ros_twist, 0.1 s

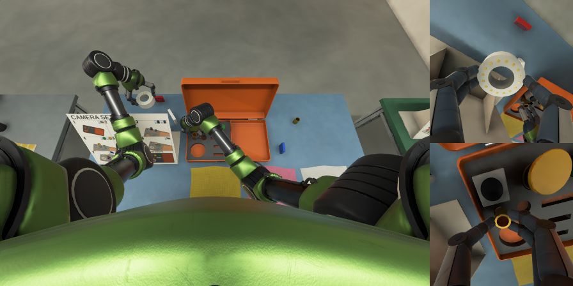R 442 113 64, -1 -4 -100, -15 -99 4, 18, tips 0 -17 145, 12 18 146, -12 17 146. L 575 340 203, 0 -1 -100, 47 -88 0, 72, tips 0 45 145, 12 -44 146, -12 -44 146. Base. Head 0 69. Camera 90 2 854, 36 0 -93, 0 -100 0

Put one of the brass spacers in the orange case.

right_twist: {linear: {x: 0.005, y: 0.000, z: -0.010}, angular: {x: 0.00, y: 0.00, z: 0.00}}
right_gripper: {position: 0.003}
right_thumb: {thumb_x: 0.000, thumb_y: 0.000, thumb_z: 0.000}
right_index: {index_x: 0.000, index_y: 0.000, index_z: 0.000}
right_middle: {middle_x: 0.000, middle_y: 0.000, middle_z: 0.000}
left_twist: {linear: {x: 0.000, y: 0.000, z: 0.000}, angular: {x: 0.00, y: 0.00, z: 0.00}}
left_gripper: {position: 0.057}
left_thumb: {thumb_x: 0.000, thumb_y: 0.000, thumb_z: 0.000}
left_index: {index_x: 0.000, index_y: 0.000, index_z: 0.000}
left_middle: {middle_x: 0.000, middle_y: 0.000, middle_z: 0.000}
cmd_vel: {linear: {x: 0.000, y: 0.000}, angular: {z: 0.00}}
head: {pan: 0.00, tilt: 0.00}
